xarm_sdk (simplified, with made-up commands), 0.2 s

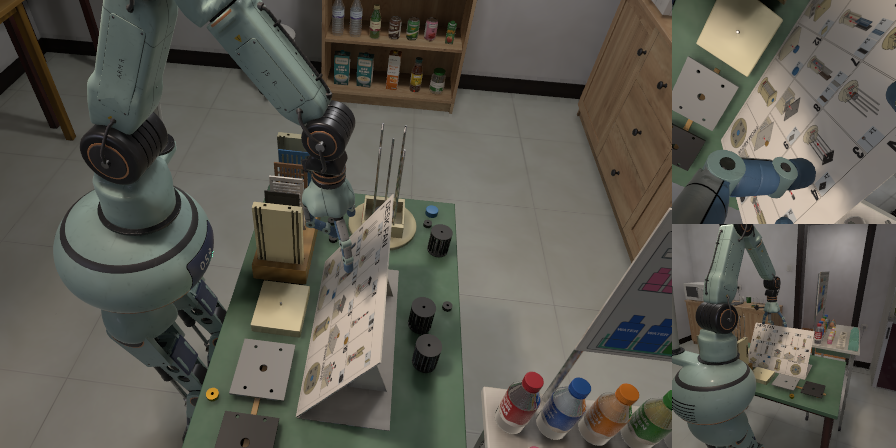R 383 -44 301, 1 1 -100, 100 9 1, 106, tips 0 15 130, 72 42 146, -73 42 145. Base. Camera 475 -725 1041, -8 69 -72, 99 14 3
arm.set_servo_cartesian([383.3, -44.1, 300.6, 179.3, -0.4, 95.0])
arm.set_gripper_position(631)
arm.move_thumb(0.0, 14.8, 129.5)
arm.move_index(72.3, 42.0, 145.8)
arm.move_middle(-72.7, 42.0, 145.4)
base.move(0.0, 0.0, 0.0)

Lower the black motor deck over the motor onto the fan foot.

arm.set_servo_cartesian([371.5, -97.5, 280.0, 179.6, 0.1, 74.9])
arm.set_gripper_position(640)
arm.move_thumb(0.0, 14.7, 130.6)
arm.move_index(73.8, 42.9, 145.3)
arm.move_middle(-73.0, 42.2, 145.2)
